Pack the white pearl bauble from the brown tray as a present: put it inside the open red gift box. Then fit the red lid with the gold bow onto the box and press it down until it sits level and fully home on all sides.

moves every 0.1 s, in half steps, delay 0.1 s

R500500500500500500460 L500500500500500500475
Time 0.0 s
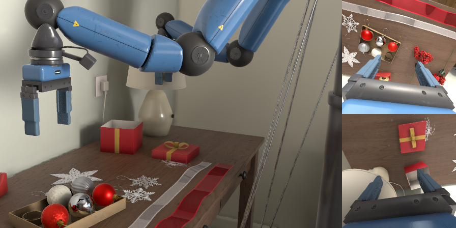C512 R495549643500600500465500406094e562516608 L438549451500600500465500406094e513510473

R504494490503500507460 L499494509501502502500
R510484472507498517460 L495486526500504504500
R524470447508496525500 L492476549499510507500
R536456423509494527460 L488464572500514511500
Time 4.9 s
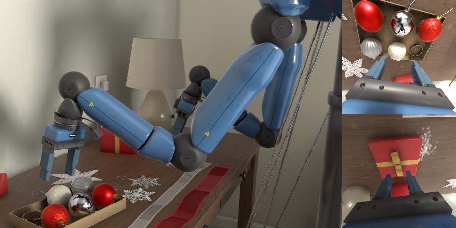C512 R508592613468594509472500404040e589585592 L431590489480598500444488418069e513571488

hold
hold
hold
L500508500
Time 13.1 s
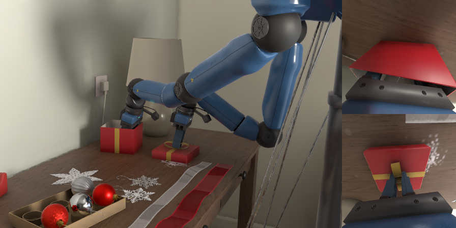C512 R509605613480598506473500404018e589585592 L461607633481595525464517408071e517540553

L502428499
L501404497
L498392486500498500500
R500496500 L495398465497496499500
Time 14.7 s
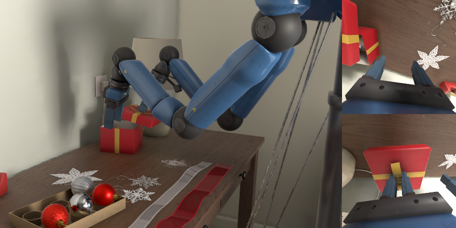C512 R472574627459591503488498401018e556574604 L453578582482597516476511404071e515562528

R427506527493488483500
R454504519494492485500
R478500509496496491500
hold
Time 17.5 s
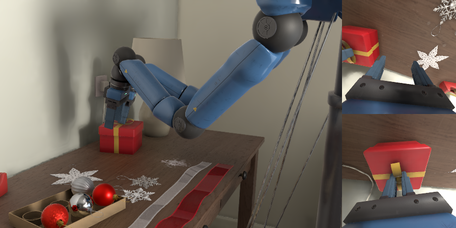C512 R455588631478597501495500400018e539560608 L453578582482597516476511404071e515561528

hold
R500510500
R500500500499500498510
R500498500499500498508
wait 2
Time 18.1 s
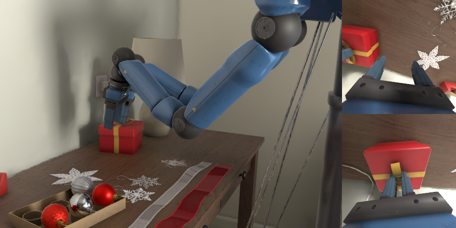C512 R455587631478598501495500400018e538560608 L453578583482597515476511404071e515562528

hold
hold
R500496500
R500482500501500508500
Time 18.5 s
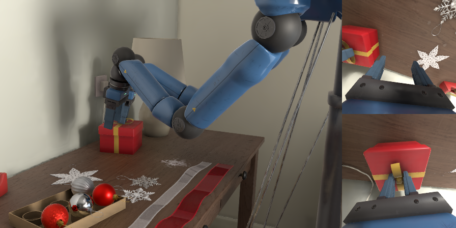C512 R455587631479598501495500400026e538560608 L453578583482597516476511404071e515562528

R500464500503500514540
R507444497504500516540
R517428493505502517540
R529422491505502517540
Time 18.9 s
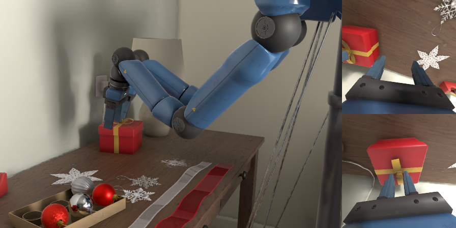C512 R455580630470596503495501400026e540561608 L453578583482597515476511404071e515562528

R535426490504500516540
R529440492504500516540
R519458494504500516540
R510478498504500509500
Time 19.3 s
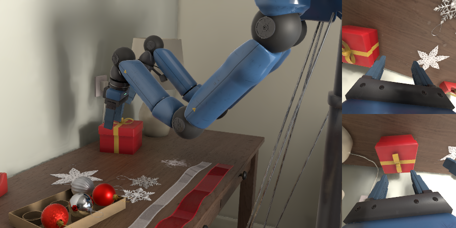C512 R462564628458591506494504400066e543564607 L453578583482597516476511404071e515562528

hold
hold
hold
hold
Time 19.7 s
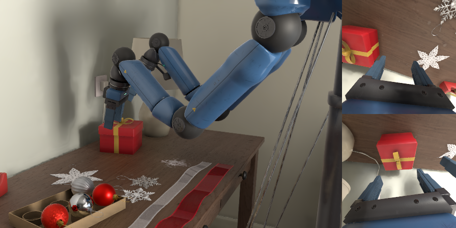C512 R463562628454589508494506400094e544565606 L453578583482597516476511404071e515562528

hold
hold
hold
hold
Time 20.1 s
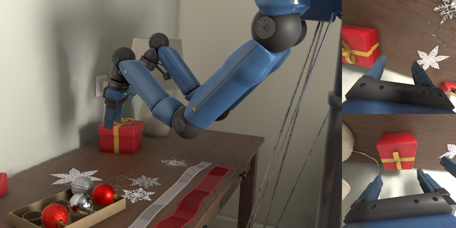C512 R463562628454589508494506400094e544565606 L453578583482597516476511404071e515562528

hold
hold
hold
hold
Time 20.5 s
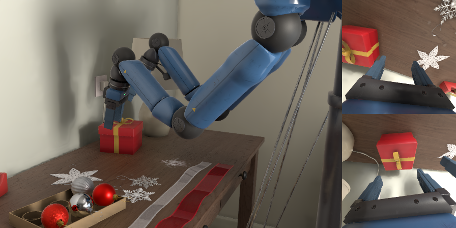C512 R463562628455589508494506400094e544565606 L453578583482597516476511404071e515562528

done
